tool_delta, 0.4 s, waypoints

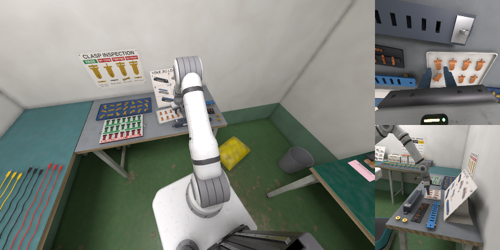R -75 713 725, -9 98 18, -90 0 -44, 30. Camera 766, 0 77 64, 100 0 0

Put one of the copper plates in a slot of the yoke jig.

R508502535500500500500
